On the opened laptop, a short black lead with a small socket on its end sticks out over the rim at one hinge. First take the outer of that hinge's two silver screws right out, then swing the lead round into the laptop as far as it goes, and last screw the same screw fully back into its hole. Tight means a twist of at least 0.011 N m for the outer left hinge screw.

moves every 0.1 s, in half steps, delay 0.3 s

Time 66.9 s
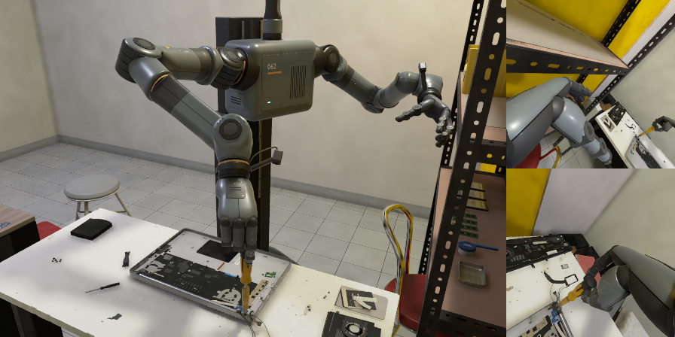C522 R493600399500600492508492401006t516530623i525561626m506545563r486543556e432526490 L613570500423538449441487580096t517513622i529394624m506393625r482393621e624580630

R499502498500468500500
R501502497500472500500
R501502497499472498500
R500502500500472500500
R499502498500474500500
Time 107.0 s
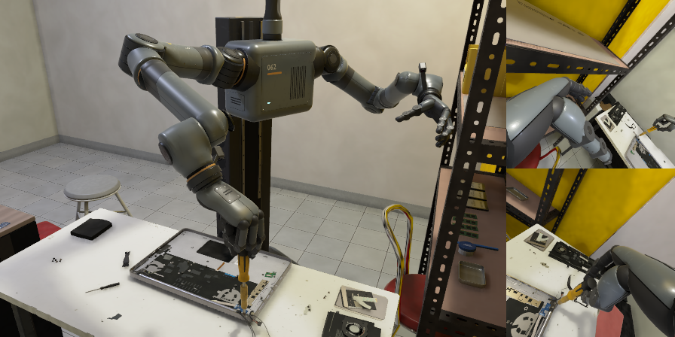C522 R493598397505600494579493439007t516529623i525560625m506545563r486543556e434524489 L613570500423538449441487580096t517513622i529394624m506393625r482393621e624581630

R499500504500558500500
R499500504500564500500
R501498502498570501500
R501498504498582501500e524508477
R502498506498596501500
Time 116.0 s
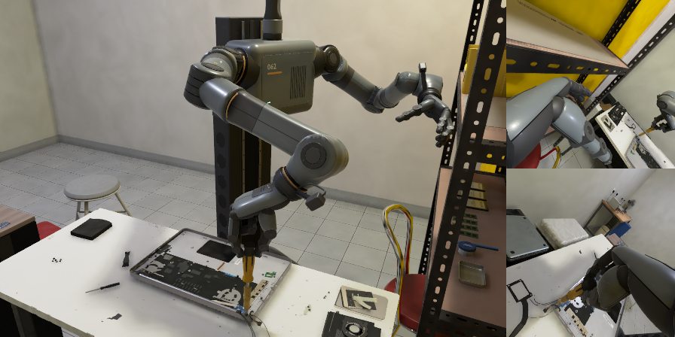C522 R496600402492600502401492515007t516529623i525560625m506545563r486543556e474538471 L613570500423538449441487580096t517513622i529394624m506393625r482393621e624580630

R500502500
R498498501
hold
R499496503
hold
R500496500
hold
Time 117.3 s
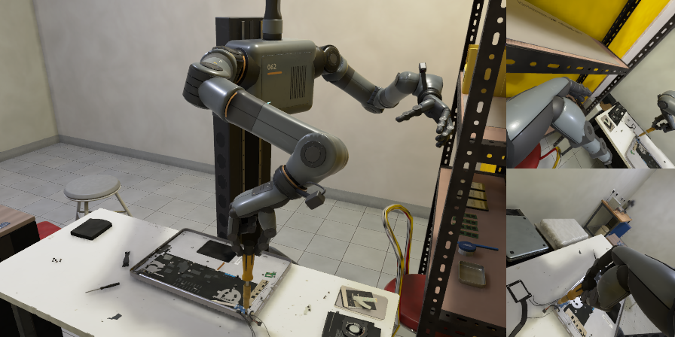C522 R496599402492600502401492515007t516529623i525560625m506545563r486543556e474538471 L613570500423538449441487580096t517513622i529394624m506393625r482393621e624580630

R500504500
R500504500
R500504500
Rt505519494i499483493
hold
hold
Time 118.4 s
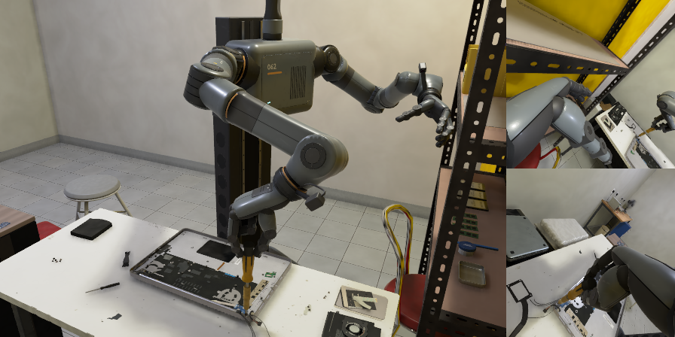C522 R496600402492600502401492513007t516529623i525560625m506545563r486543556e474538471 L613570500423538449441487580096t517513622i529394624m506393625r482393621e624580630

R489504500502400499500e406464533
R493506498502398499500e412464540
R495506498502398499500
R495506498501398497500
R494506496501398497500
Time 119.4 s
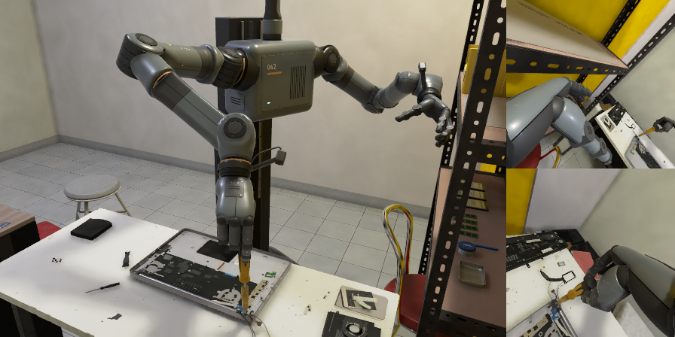C522 R492600399499600493503493400007t516529623i525560625m506545563r486543556e434524489 L613570501423538449441487580096t517513622i529394624m506393625r482393621e624580630

R498506494500448500500
R499506496500450500500
R501506496500452500500
R503506497500452500500
R504506499502450499500
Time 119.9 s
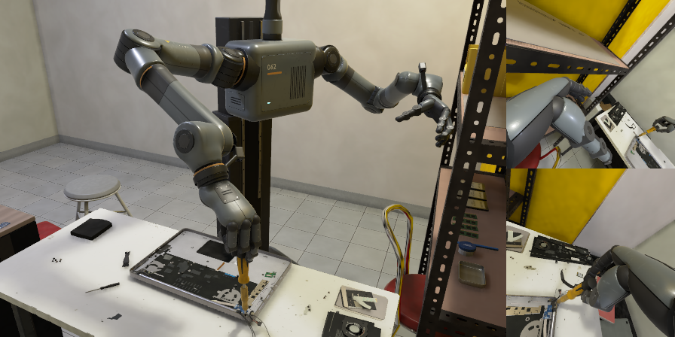C522 R492600398503600493557493418007t516529623i525560625m506545563r486543556e432522491 L613570500423538449441487580096t517513622i529394624m506393625r482393621e624580630

R504506499502448499500
R506504500502446499500
R506504500502450499500
R504504501500460500500
R503504501500474500500
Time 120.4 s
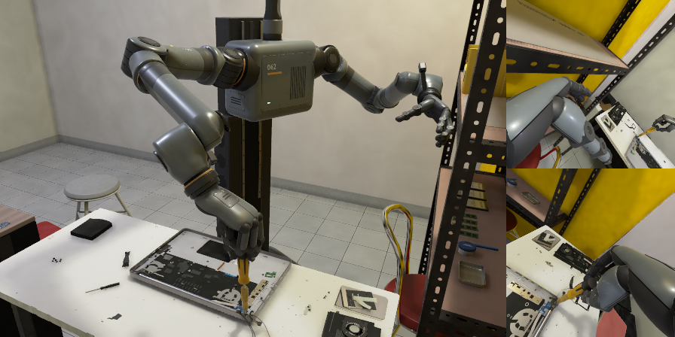C522 R493599397507600496590492457007t516529623i525560625m506545563r486543556e437526486 L613570500423538449441487580096t517513622i529394624m506393625r482393621e624580630

hold
R501504502
hold
hold
R500498500
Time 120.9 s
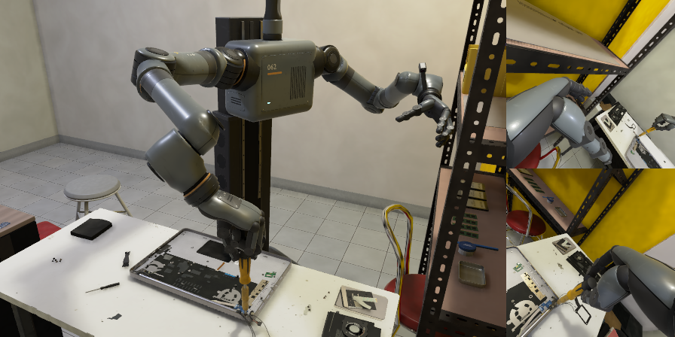C522 R494599398508600497598492481007t516529623i525560625m506545563r486543556e443531481 L613570500423538449441487580096t517513622i529394624m506393625r482393621e624580630

R500492500501504502500
R500492500500518500500
R498494501500534500500
R495494504500548500500
R495494504498558501500
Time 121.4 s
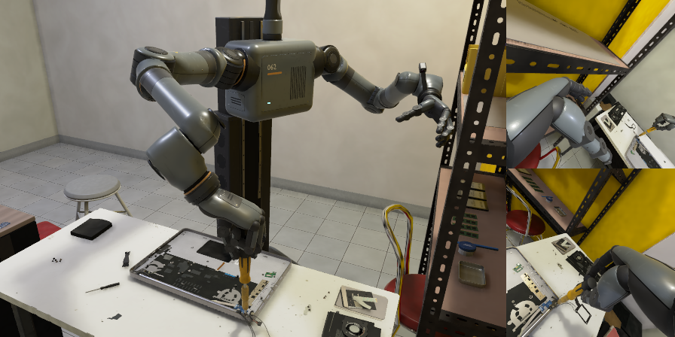C522 R495599397507600498597492478007t516529623i525560625m506545563r486543556e442531482 L613570500423538449441487580096t517513622i529394624m506393625r482393621e624581630

R497498503498558501500
R499498504500554500500
R501498504500552500500
R501500504499552498500
R502500506499552498500
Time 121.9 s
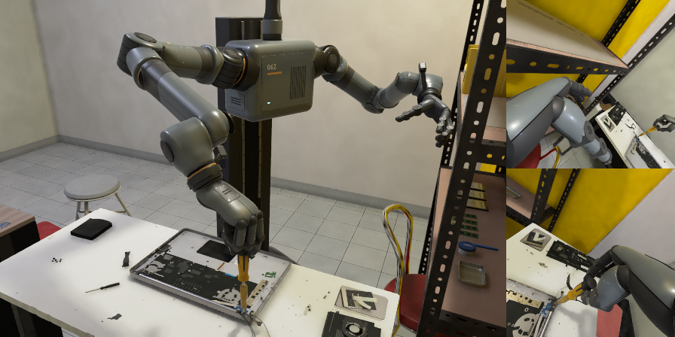C522 R493598398504600495576493435007t516529623i525560625m506545563r486543556e434524489 L613570500423538449441487580096t517513622i529394624m506393625r482393621e624580630

R499500504500558500500
R499500504500566500500
R501498504498572501500
R503498503498586501500e527510474
R504498505498598501500
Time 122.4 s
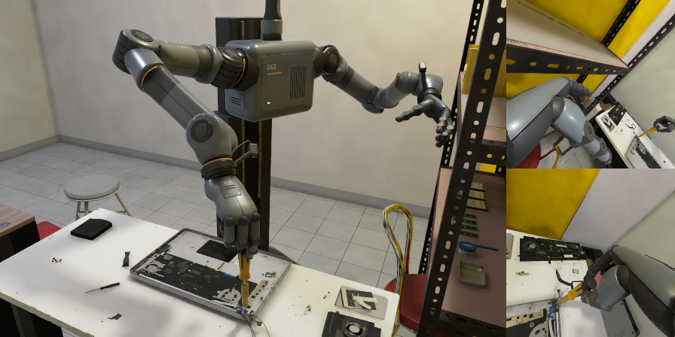C522 R493598399501600493534493406007t516529623i525560625m506545563r486543556e431522492 L613570500423538449441487580096t517513622i529394624m506393625r482393621e624580630

R506498504498604501500
R504500505501606502500
R506498504501606502500e589530445
R508498504501604502500
R510498503501604502500
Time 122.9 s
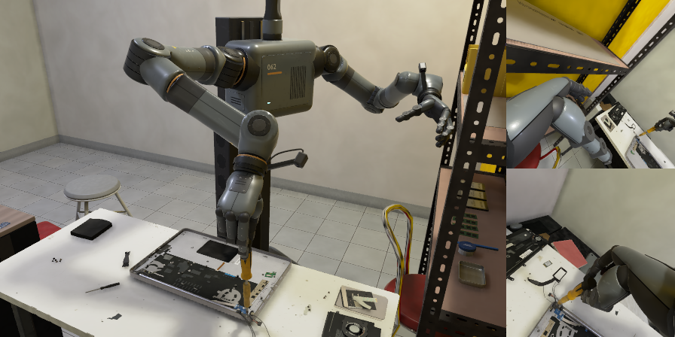C522 R493598401497600493450493414007t516529623i525560625m506545563r486543556e439527485 L613570500423538449441487580096t517513622i529394624m506393625r482393621e624580630

R510500503501602502500e603530468
R509500501501588502500e596526477
R506500500503566501500e578522487
R503500501503536501500t504517495
R501498502500512500500
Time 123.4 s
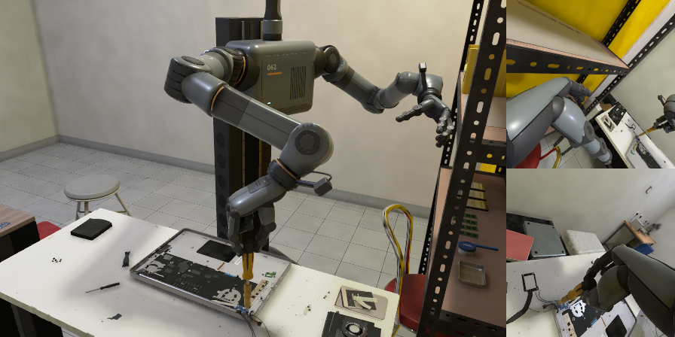C522 R495598402493600499401493492007t516529623i525560625m506545563r486543556e463535473 L613570500423538449441487580096t517513622i529394624m506393625r482393621e624581630

hold
hold
hold
hold
R497500499
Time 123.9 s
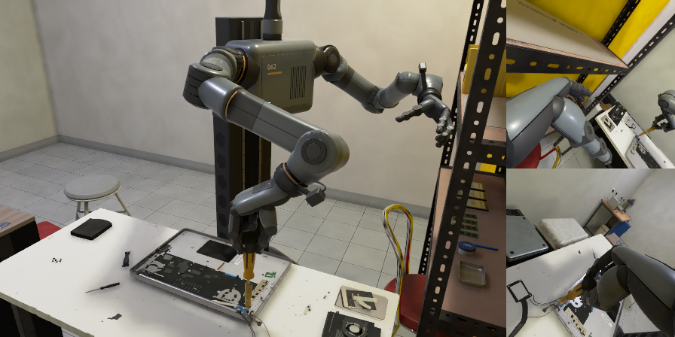C522 R496598403493600502401493516007t516529623i525560625m506545563r486543556e474538471 L613570500423538449441487580096t517513622i529394624m506393625r482393621e624580630

hold
hold
R497500499
R497502499
R498504501
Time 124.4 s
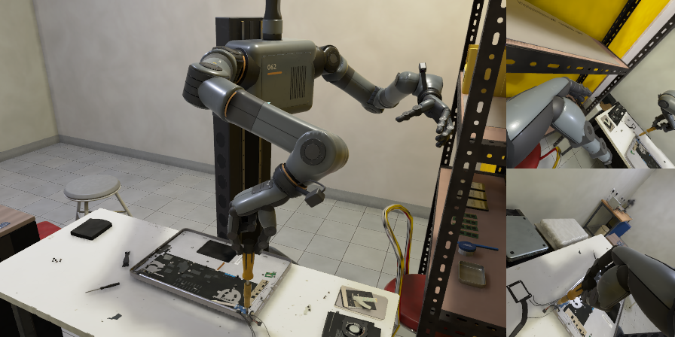C522 R496598402493600502401493515007t516529623i525560625m506545563r486543556e474538471 L613570500423538449441487580096t517513622i529394624m506393625r482393621e624580630

R501504502
R500502500
R500502500
hold
hold
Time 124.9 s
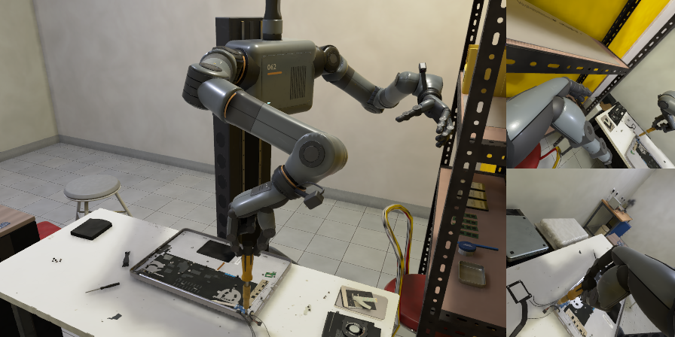C522 R495599402493600502401493515007t516529623i525560625m506545563r486543556e474538471 L613570500423538449441487580096t517513622i529394624m506393625r482393621e624580630

hold
hold
R501498502
hold
hold
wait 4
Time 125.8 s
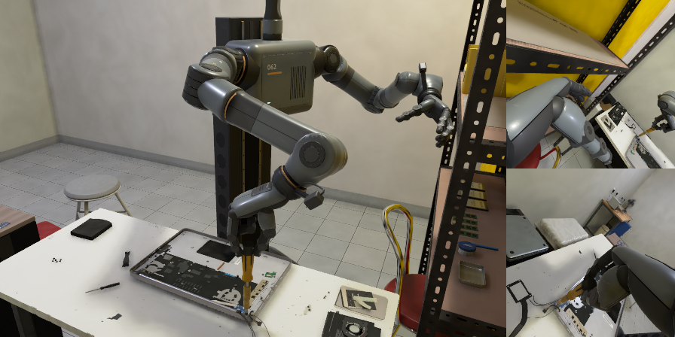C522 R495599402493600502401493515007t516529623i525560625m506545563r486543556e474538471 L613570500423538449441487580096t517513622i529394624m506393625r482393621e624580630

R500500500
R500502500
R501504502
R501504502
R500506500
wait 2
R496504501500476500500
R494504502500446500500
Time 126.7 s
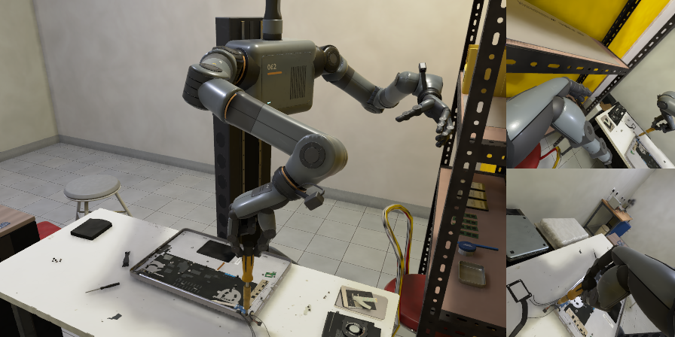C522 R496600402493600502401493515007t516529623i525560625m506545563r486543556e474539471 L613570500423538449441487580096t517513622i529394624m506393625r482393621e624580630

R492504501502422499500
R489504500502408499500
R491504499502400499500e406466533
R493504498502398499500e410464540
R494504496502398499500
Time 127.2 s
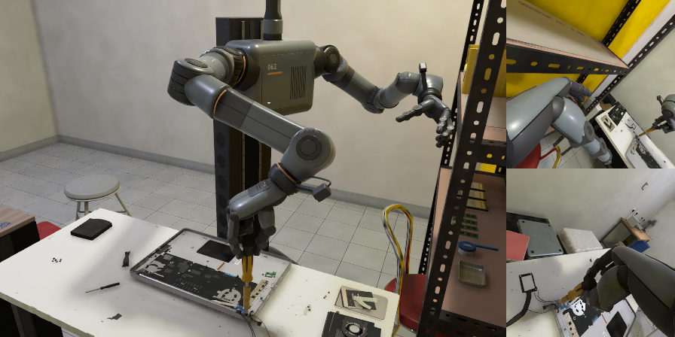C522 R495600402492600499401492489007t516529623i525560625m506545563r486543556e463536473 L613570500423538449441487580096t517513622i529394624m506393625r482393621e624580630

R494504496501398497500
R496504495501398497500
R496504495501398497500
R498506494499404498500
R500504494499412498500
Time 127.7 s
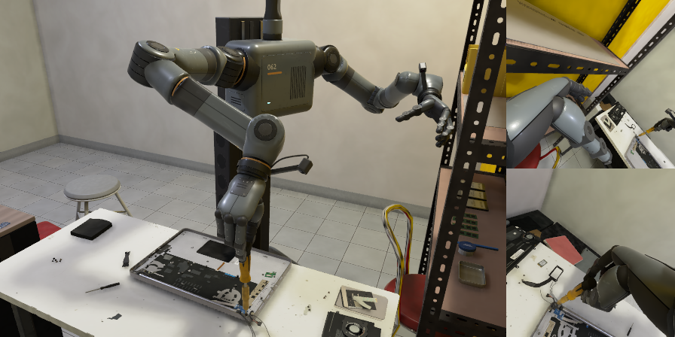C522 R492600400496600494458492409007t516529623i525560625m506545563r486543556e439527484 L613570500423538449441487580096t517513622i529394624m506393625r482393621e624580630

R500504494502426499500
R500504494499440498500
R498504494499448498500
R498504494500450500500
R501504496501450502500
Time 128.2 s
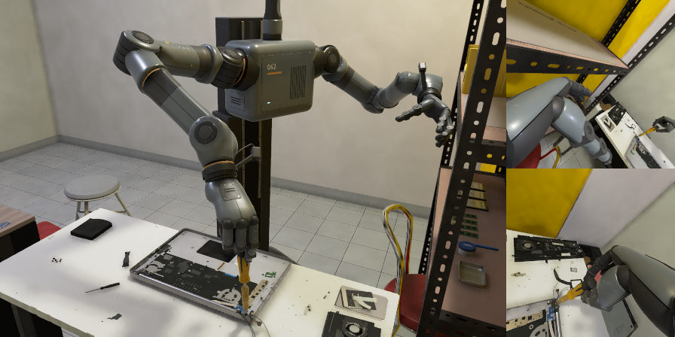C522 R492599398502600493540493409007t516529623i525560625m506545563r486543556e431523492 L613570500423538449441487580096t517513622i529394624m506393625r482393621e624580630

R503504497501450502500
R506504498500450500500e525512476
R506504500502448499500
R506504500502446499500
R504504501500452500500
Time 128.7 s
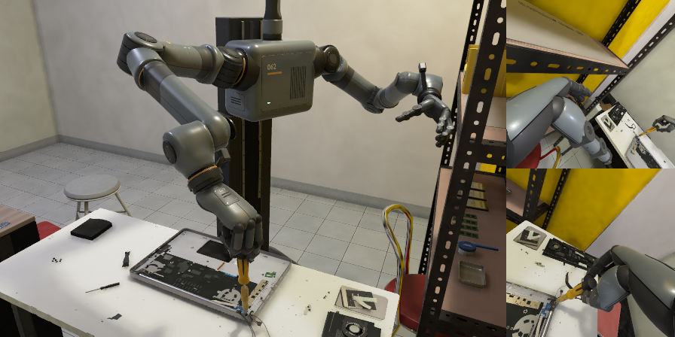C522 R493599397505600494578493437007t516529623i525560625m506545563r486543556e434524488 L613570500423538449441487580096t517513622i529394624m506393625r482393621e624580630

R504504501500462500500
R503504501500476500500
hold
hold
hold
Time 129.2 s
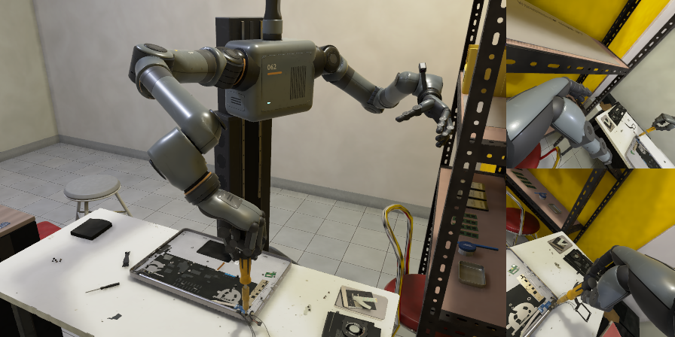C522 R495599397508600497597492477007t516529623i525560625m506545563r486543556e442530482 L613570500423538449441487580096t517513622i529394624m506393625r482393621e624580630

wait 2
R497502499
R497498499
R497492499501504502500
R498490501501518502500
R497492503500536500500
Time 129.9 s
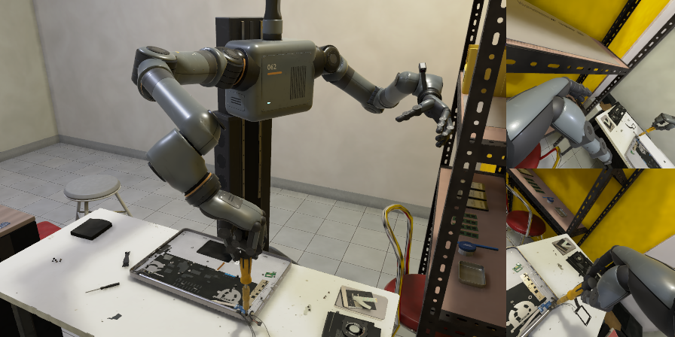C522 R495599398508600497598492481007t516529623i525560625m506545563r486543556e443531481 L613570500423538449441487580096t517513622i529394624m506393625r482393621e624580630

R495494504500550500500
R495496504498558501500
R497498503498558501500
R499498503500554500500
R501498504500552500500
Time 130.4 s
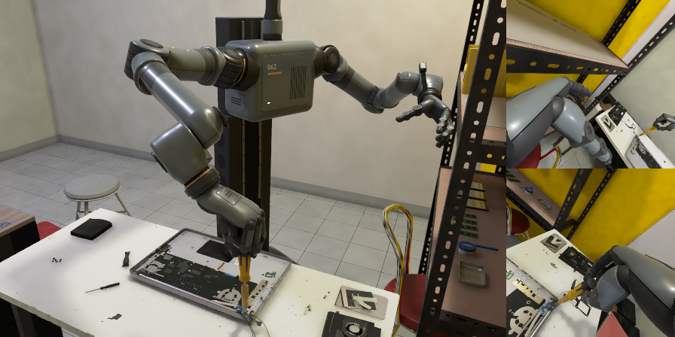C522 R494598398506600497590493458007t516529623i525560625m506545563r486543556e438526485 L613570500423538449441487580096t517513622i529394624m506393625r482393621e624580630

R500500506500552500500
R502500506499552498500
R499500504499558498500
R499500504498566501500
R501498502498572501500
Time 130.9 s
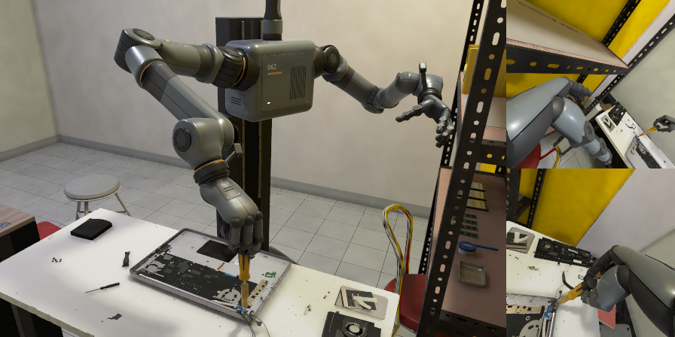C522 R493598398503600494558494419007t516529623i525560625m506545563r486543556e431522491 L613570500423538449441487580096t517513622i529394624m506393625r482393621e624580630

R503498503498584501500e529508473
R504498505498598501500
R506496504498604501500
R504500505501604502500
R506500504501606502500
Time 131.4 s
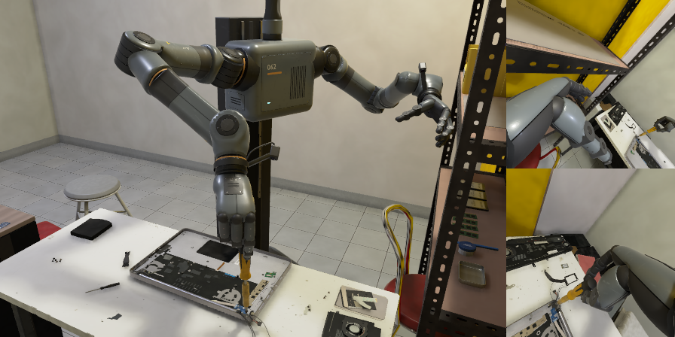C522 R493598400499600493496493400007t516529623i525560625m506545563r486543556e433523489 L613570500423538449441487580096t517513622i529394624m506393625r482393621e624580630

R508500504501606502500e597528451
R510498503501604502500
R509498501501602502500
R509500501501588502500
R506502500503568501500
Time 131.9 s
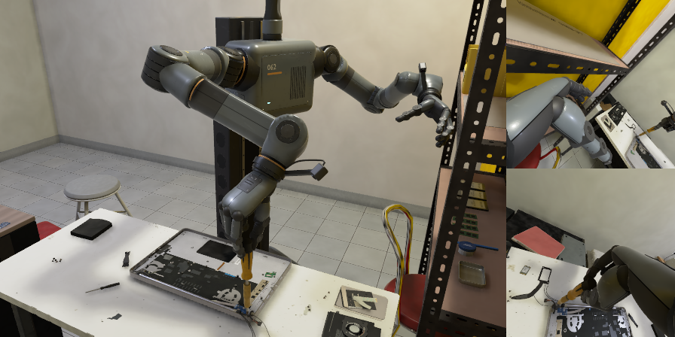C522 R494598401494600496415493448007t516529623i525560625m506545563r486543556e453530476 L613570500423538449441487580096t517513622i529394624m506393625r482393621e624581630

R503500501502538499500e547508494 Le500500500
R501500502500512500500
hold
hold
hold
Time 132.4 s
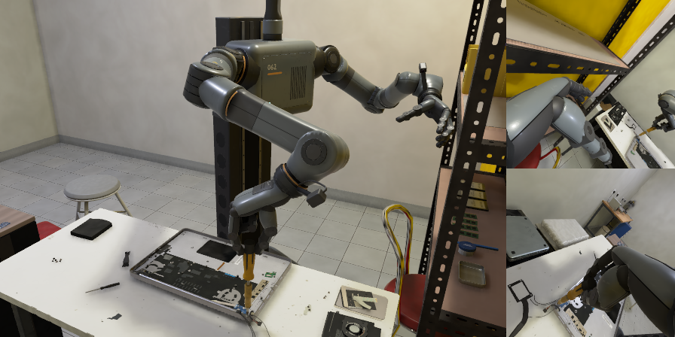C522 R496598402493600502401493515007t516529623i525560625m506545563r486543556e474537471 L613570500423538449441487580096t517513622i529394624m506393625r482393621e624581630

hold
R498500501
hold
R497500503
R499502503
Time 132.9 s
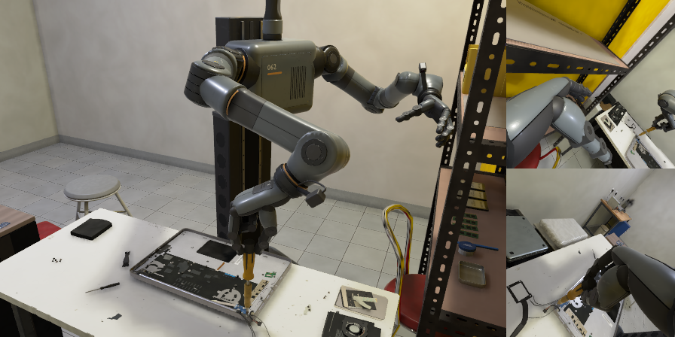C522 R496598402493600502402492516007t516529623i525560625m506545563r486543556e475537471 L613570500423538449441487580096t517513622i529394624m506393625r482393621e624581630

R498504501
R500504500
hold
hold
hold
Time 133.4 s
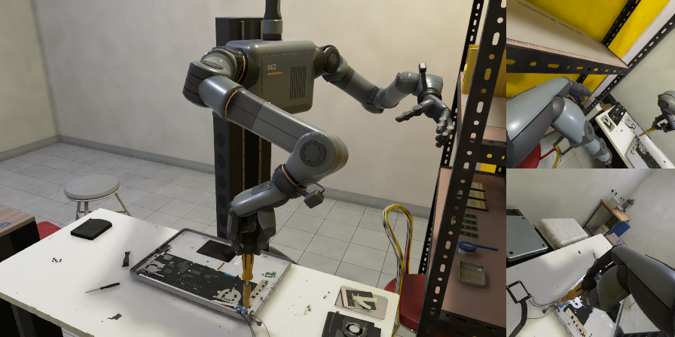C522 R496599402493600502402492516007t516529623i525560625m506545563r486543556e474537471 L613570500423538449441487580096t517513622i529394624m506393625r482393621e624581630

R500500500
R500502500
hold
R500504500
R500504500
R501506502
hold
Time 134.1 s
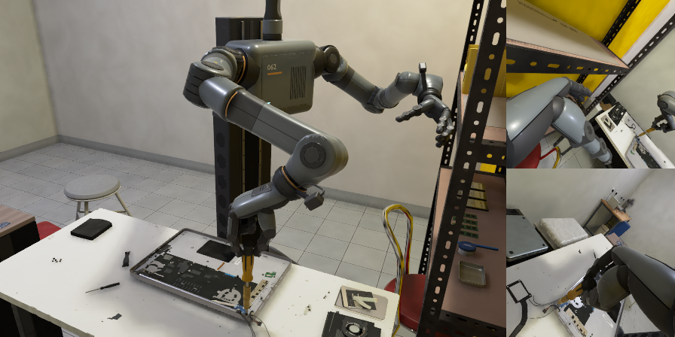C522 R496600402493600502402492516007t516529623i525560625m506545563r486543556e474537471 L613570500423538449441487580096t517513622i529394624m506393625r482393621e624580630

hold
hold
R496504499502474499500
R494504500502446499500
R490504501500424500500
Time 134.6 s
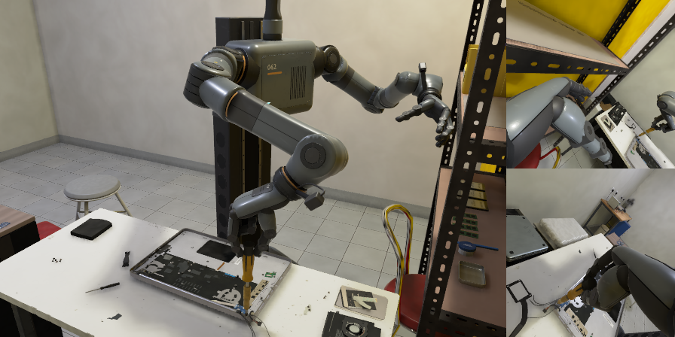C522 R496600403493600502402492516007t516529623i525560625m506545563r486543556e474538471 L613570500423538449441487580096t517513622i529394624m506393625r482393621e624580630

R490504501500408500500
R492504501502400499500e406464533
R493504498502398499500
R492506496501398497500
R494506496501398497500
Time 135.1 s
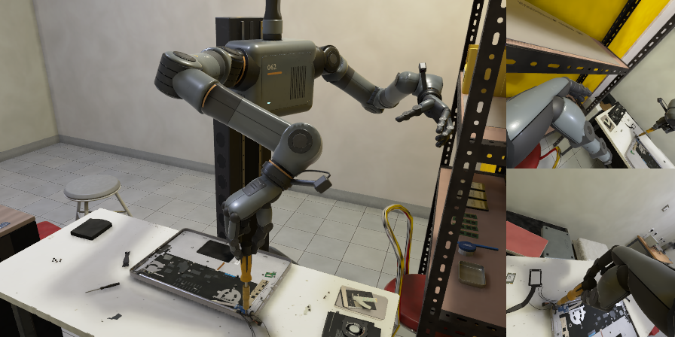C522 R494600402492600497411492455007t516529623i525560625m506545563r486543556e458533474 L613570500423538449441487580096t517513622i529394624m506393625r482393621e624581630

R496506495502396499500
R495506493502398499500
R497506492501404497500
R498506494501412497500
R499506496501426497500
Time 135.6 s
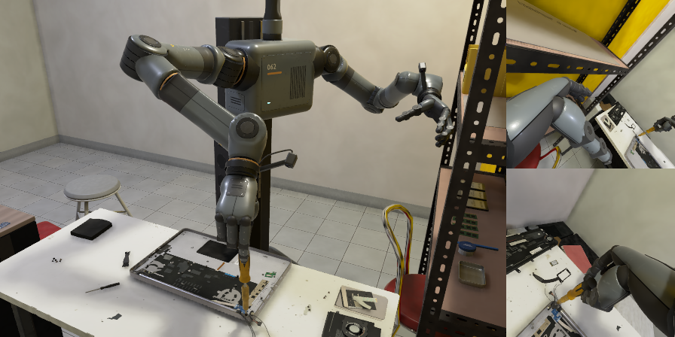C522 R492600400497600493486492401007t516529623i525560625m506545563r486543556e436525487 L613570501423538449441487580096t517513622i529394624m506393625r482393621e624580630

R500506494499442498500
R500504494500450500500
R501506496500450500500
R501506496500452500500
R501506497500452500500
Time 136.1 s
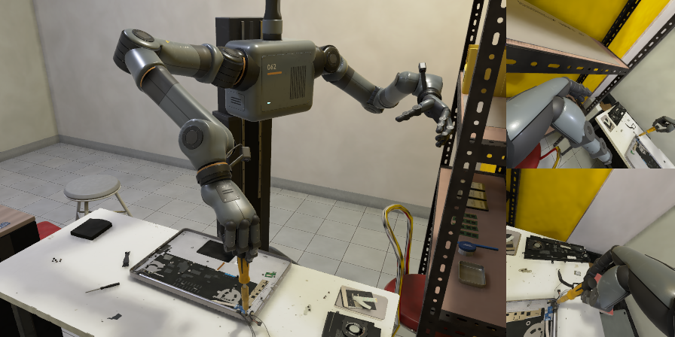C522 R492599398503600493552493415007t516529623i525560625m506545563r486543556e431522491 L613570500423538449441487580096t517513622i529394624m506393625r482393621e624580630

R504506499502450499500
R506504500502448499500
R506504500502446499500
R504504501500450500500
R504504501500458500500
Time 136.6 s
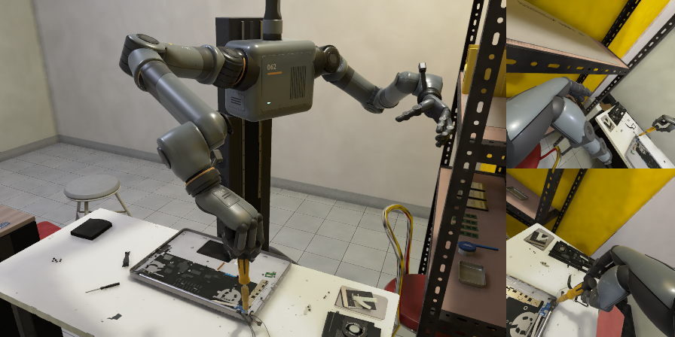C522 R493599397506600495585492448007t516529623i525560625m506545563r486543556e435524487 L613570500423538449441487580096t517513622i529394624m506393625r482393621e624580630

R503504501503474501500
R501504502503490501500
hold
hold
R500498500
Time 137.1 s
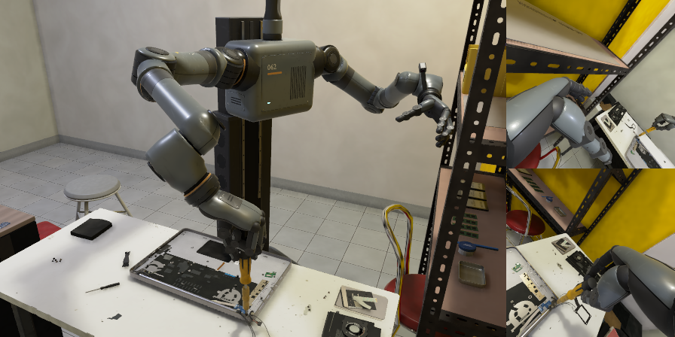C522 R495599397508600497598492480007t516529623i525560625m506545563r486543556e443531481 L613570500423538449441487580096t517513622i529394624m506393625r482393621e624580630

R499494498501504502500
R497492499500518500500
R494494502500534500500
R493496505498550501500
R493496505498558501500
R496496506500558500500
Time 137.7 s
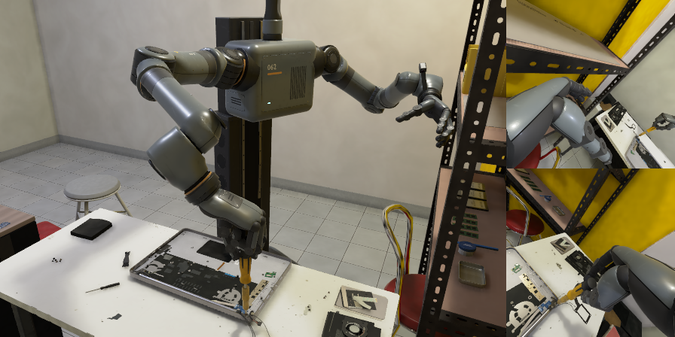C522 R495599397507600498597492475007t516529623i525560625m506545563r486543556e442530482 L613570500423538449441487580096t517513622i529394624m506393625r482393621e624580630

R498498505500554500500
R501498502500552500500
R501500504500552500500
R501500504499552498500
R499500504500556500500
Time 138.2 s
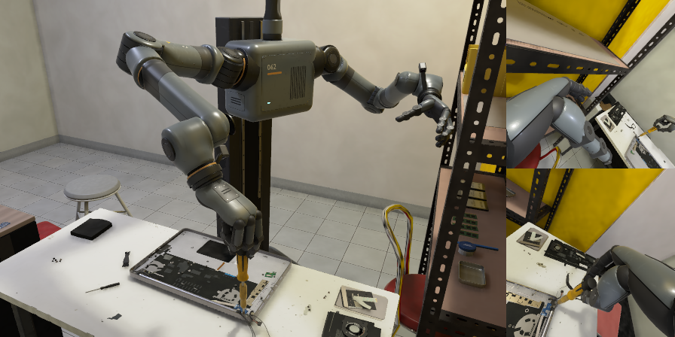C522 R493598398504600495573493432007t516529623i525560625m506545563r486543556e433523490 L613570500423538449441487580096t517513622i529394624m506393625r482393621e624580630

R499500504498564501500
R501500504498570501500
R501498504498582501500e524508477
R502498506498596501500
R504496505498604501500
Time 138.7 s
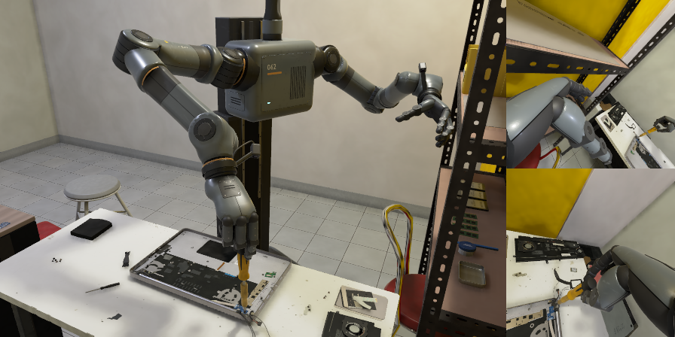C522 R492598399501600493528493404007t516529623i525560625m506545563r486543556e431523492 L613570500423538449441487580096t517513622i529394624m506393625r482393621e624580630

R504500505501606502500
R506500504501606502500e585526447
R508500506499604503500
R510496503499604503500
R508498504501604502500
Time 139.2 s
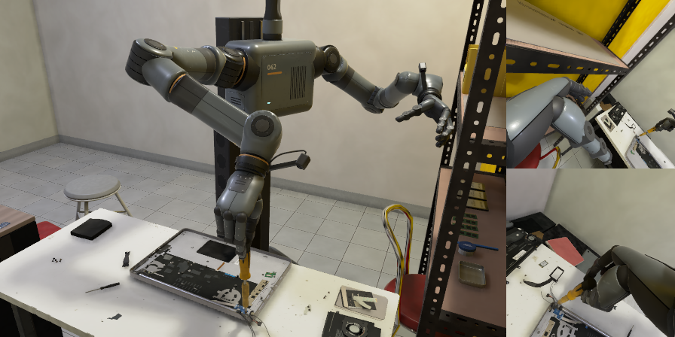C522 R493598401496600494452493413007t516529623i525560625m506545563r486543556e442528482 L613570500423538449441487580096t517513622i529394624m506393625r482393621e624580630

R508500504503590501500e594524477
R507500502503570501500
R504498501500540500500
R503500501500514500500
hold
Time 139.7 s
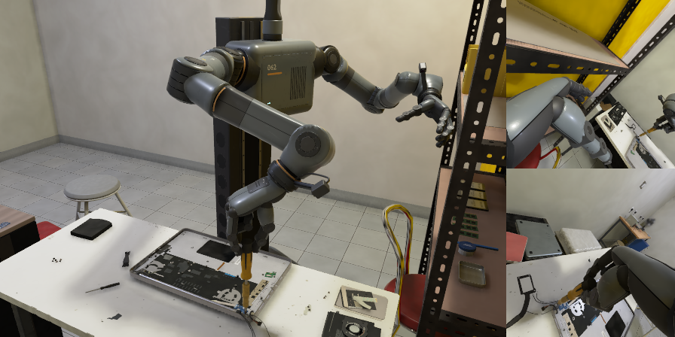C522 R495598402493600500400493498007t516529623i525560625m506545563r486543556e467536472 L613570500423538449441487580096t517513622i529394624m506393625r482393621e624581630

hold
hold
hold
R500500500
hold
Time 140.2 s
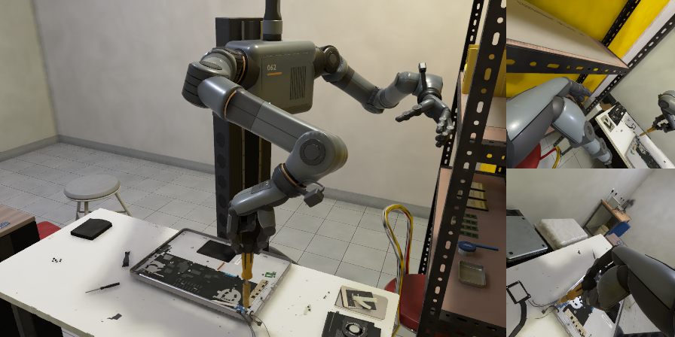C522 R495598403492600502402492516007t516529623i525560625m506545563r486543556e474537471 L613570500423538449441487580096t517513622i529394624m506393625r482393621e624581630

R500502500
R500504500
Rt504518494
hold
R501500502
hold
